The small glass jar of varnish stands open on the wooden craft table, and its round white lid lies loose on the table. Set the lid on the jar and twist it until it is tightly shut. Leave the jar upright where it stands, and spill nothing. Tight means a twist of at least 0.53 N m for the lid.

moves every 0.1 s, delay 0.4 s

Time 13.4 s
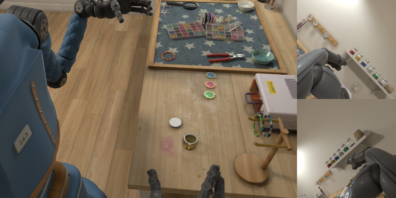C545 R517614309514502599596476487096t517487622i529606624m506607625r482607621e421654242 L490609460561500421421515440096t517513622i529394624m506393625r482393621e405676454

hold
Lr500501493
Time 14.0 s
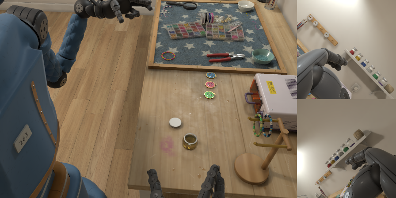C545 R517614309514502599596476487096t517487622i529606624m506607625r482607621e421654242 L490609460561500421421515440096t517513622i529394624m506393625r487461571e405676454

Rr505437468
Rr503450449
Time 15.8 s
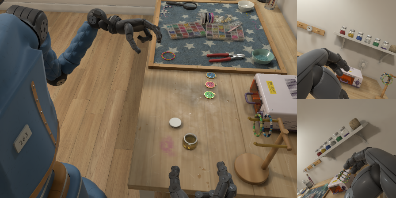C545 R527621315512522597598483491070t517503624i527589625m506591625r487540566e431648242 L502630439549547426413532463065t517494624i527412625m506412625r487460567e405675456

R512507508490501505500t500493499 L519530464527506505500
R511506507489500505500i500502500 L519529465527506505500i500499500m500499500
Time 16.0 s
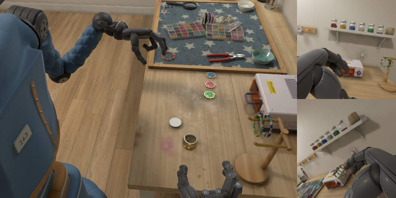C545 R531624318511530595599487493068t517504624i527588625m506589625r487540566e436646243 L506638432543563436410535474058t517489624i527415625m506415625r487459566e408673459

R509505507490500505500 L517526468527506505500
R507504506491500505500 L513521473525506505500
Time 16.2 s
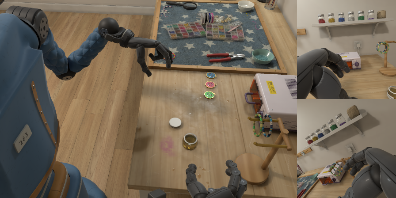C545 R535627320510538592599490494064t517507624i527588625m506588624r487540566e440644245 L510645424537577448408536487056t517489624i527416625m506416625r487460567e414672462

R506503505493500504500 L509516479519505504500
R505502504495500502500 L507512484512503502500
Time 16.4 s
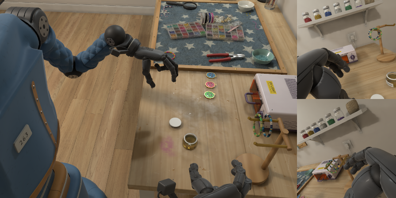C545 R538629321508545589600494494070t517503624i527590625m506591625r487540567e444642246 L514652417532587464406534498059t517491624i527415625m506416625r487460567e422670463

R503501503497500501500 L504508490506502501500
hold
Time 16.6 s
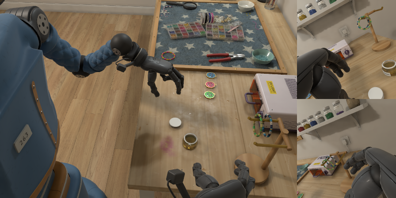C545 R540631323506552585600497494071t517503623i528591625m506591625r487540567e448639248 L518658411527594481405529509060t517491624i527415625m506415625r487460567e431669462

L499499499500500500500
hold
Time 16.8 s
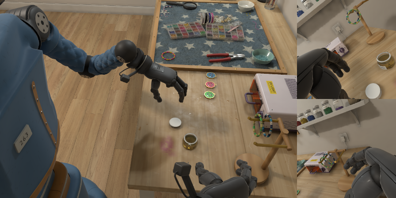C545 R541632324505556583600500494071t517503623i528591625m506591625r487540567e451637249 L520662407524597493405525516060t517491624i527415625m506415625r487460567e438667460

hold
hold
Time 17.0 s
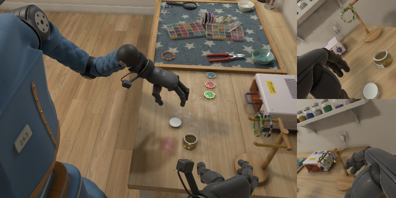C545 R542633324504557582600500494071t517503623i528591625m506591625r487540567e452637250 L521664405524597496405524518060t517491624i527415625m506415625r487460567e441667458

hold
R498498501 L498498501
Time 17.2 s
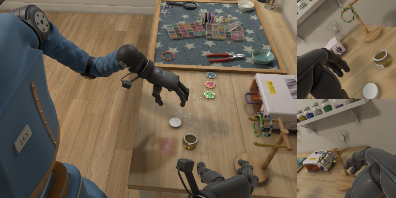C545 R542633324504557582600500494071t517503623i528591625m506591625r487540567e452637250 L521664405524597496405524517060t517491624i527415625m506415625r487460567e441667458

hold
R498498500
L499498500
hold
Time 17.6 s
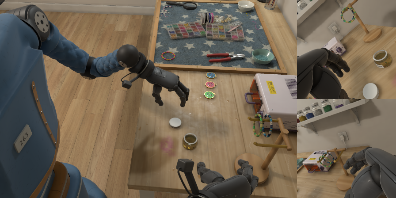C545 R542633324504557582600500494071t517503623i528591625m506591625r487540567e452637250 L521664405524597496405524517060t517491624i527415625m506415625r487460567e441667458

L500500499500500501500t500497500i500503500m500503500
L504508495501500504500t500495500r500500499
L508517491501500507500t501484499i499508500m500508499r500500497
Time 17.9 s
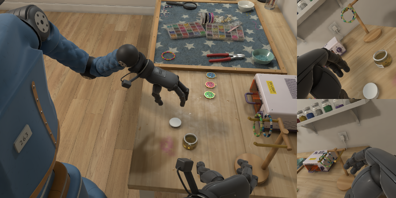C545 R542632324504557582600500494071t517503623i528591625m506591625r487540567e452637250 L521664406524597496405524517060t517491624i527415625m506415625r487460567e441667458

L510524489501500509500t500497500i500502500m500502500r500500499
L510526489502500511500t500503500m500499500r500500501
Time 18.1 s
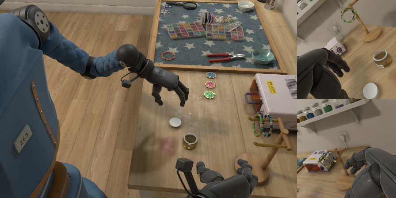C545 R542632324504557582600500494071t517503623i528591625m506591625r487540567e452637250 L521663405524597496404524517060t517491624i527415625m506415625r487460567e441667458

L507523492502500511500t499507500
L504519496502500510500i500499500
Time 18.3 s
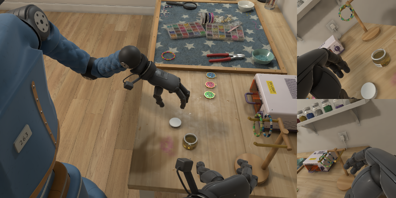C545 R542632324504557582600500494071t517503623i528591625m506591625r487540567e452637250 L522666404520598497404520518053t517488624i527418625m506418625r487460567e442667457

L501515499i500499500
L499511500500500502500
